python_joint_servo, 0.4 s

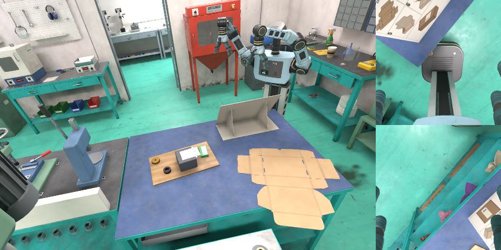R joints -4 147 32 79 -33 112 111, 373 -294 450, 0 0 -100, 0 100 0, 112, tips 19 -66 131, 19 66 131, -19 66 131, -19 -66 131. L joints 149 -2 -133 48 -22 108 -53, 459 41 421, 0 0 -100, 0 -100 0, 112, tips 19 66 131, 19 -66 131, -19 -66 131, -19 66 131. Torso joints 672. Base. Camera 1715 640 936, -54 -60 -58, -67 73 -13
right.servo_j([-0.073, 2.560, 0.552, 1.380, -0.575, 1.959, 1.932])
right.gripper.move(0.112)
right.move_thumb(0.019, -0.066, 0.131)
right.move_index(0.019, 0.066, 0.131)
right.move_middle(-0.019, 0.066, 0.131)
right.move_ring(-0.019, -0.066, 0.131)
left.servo_j([2.607, -0.044, -2.315, 0.833, -0.377, 1.878, -0.926])
left.gripper.move(0.112)
left.move_thumb(0.019, 0.066, 0.131)
left.move_index(0.019, -0.066, 0.131)
left.move_middle(-0.019, -0.066, 0.131)
left.move_ring(-0.019, 0.066, 0.131)
torso.move(0.672)
base.move(0.000, 0.000, 0.000)

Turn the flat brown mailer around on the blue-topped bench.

right.servo_j([-0.075, 2.560, 0.551, 1.378, -0.577, 1.959, 1.930])
left.servo_j([2.603, -0.047, -2.315, 0.826, -0.377, 1.880, -0.927])
base.move(-0.028, 0.122, -0.201)
